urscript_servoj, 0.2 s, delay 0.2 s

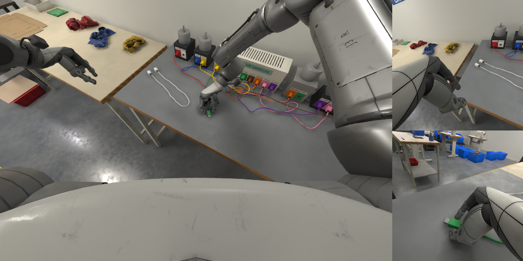R joints 104 26 -137 79 -165 -50 -90, 523 -65 836, -42 -5 -91, -9 100 -1, 13, tips 15 30 134, 17 71 135, 7 47 80, -11 43 71. L joints 114 107 -123 116 -95 35 -125, 527 391 1050, 9 -33 -94, -97 -26 0, 11, tips 15 -31 135, 17 -70 136, 7 -47 81, -11 -43 72. Torso joints 711. Base. Head 0 62. Camera 117 2 1390, 47 0 -88, 0 -100 0
servoj([1.8092, 0.4466, -2.3897, 1.3838, -2.8763, -0.8734, -1.5716]) # right
rq_move(224) # right
set_thumb([0.015, 0.030, 0.134]) # right
set_index([0.017, 0.071, 0.135]) # right
set_middle([0.007, 0.047, 0.080]) # right
set_ring([-0.011, 0.043, 0.071]) # right
servoj([1.9874, 1.8688, -2.1436, 2.0311, -1.6502, 0.6128, -2.1783]) # left
rq_move(228) # left
set_thumb([0.015, -0.031, 0.135]) # left
set_index([0.017, -0.070, 0.136]) # left
set_middle([0.007, -0.047, 0.081]) # left
set_ring([-0.011, -0.043, 0.072]) # left
set_torso([0.711])
set_base([0.000, 0.000, 0.0000])
set_head([-0.0010, 1.0810])

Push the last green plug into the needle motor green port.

servoj([1.7940, 0.4468, -2.3847, 1.3767, -2.8768, -0.8738, -1.5802]) # right
rq_move(238) # right
set_thumb([0.016, 0.034, 0.134]) # right
set_index([0.017, 0.067, 0.135]) # right
set_middle([0.006, 0.047, 0.081]) # right
servoj([1.9877, 1.8661, -2.1431, 2.0275, -1.6453, 0.6136, -2.1816]) # left
set_index([0.016, -0.070, 0.136]) # left
set_middle([0.007, -0.047, 0.080]) # left
set_torso([0.710])
set_base([0.000, 0.000, 0.0001])
